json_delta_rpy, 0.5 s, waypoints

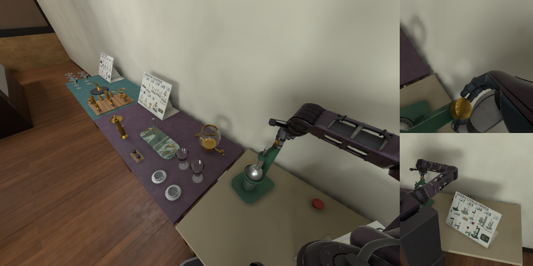R 429 -433 296, -6 6 -100, 75 -66 -9, 36, tips 12 15 104, 21 64 106, 5 63 105, -8 34 51, -18 34 46. Base. Head -14 43. Camera 131 -24 713, 71 -18 -68, -25 -97 0

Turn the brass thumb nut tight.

{"arm": {"position": {"x": 0.0, "y": 1.3, "z": -1.0}, "rotation": {"roll": 0.1, "pitch": 0.2, "yaw": 33.4}, "grip": 0.43, "thumb": {"thumb_x": 0.6, "thumb_y": 0.5, "thumb_z": 0.0}, "index": {"index_x": -0.1, "index_y": -0.3, "index_z": 0.0}, "middle": {"middle_x": 0.5, "middle_y": 0.0, "middle_z": -0.1}, "ring": {"ring_x": -0.6, "ring_y": 0.6, "ring_z": 3.4}, "little": {"little_x": 1.0, "little_y": -0.6, "little_z": 3.2}}, "base": {"forward": -0.2, "left": -0.1, "turn_left": 0.0}}
